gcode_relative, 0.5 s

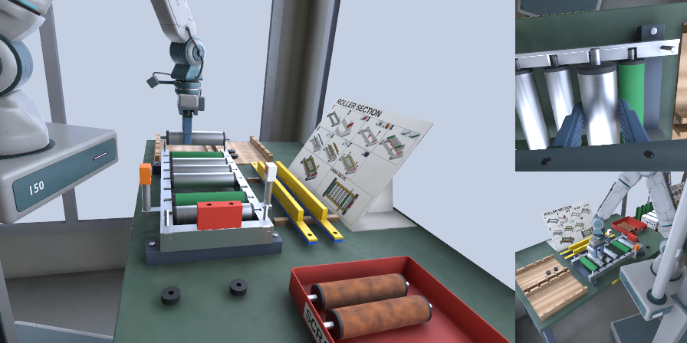R 329 291 136, 0 1 -100, -37 93 1, 39. Base. Camera 601 -544 367, -7 94 -34, 99 11 9

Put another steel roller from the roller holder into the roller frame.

G91 G1 X57.4 Y-124.7 Z-12.0 A0.0 B-0.3 C0.1 S29.0
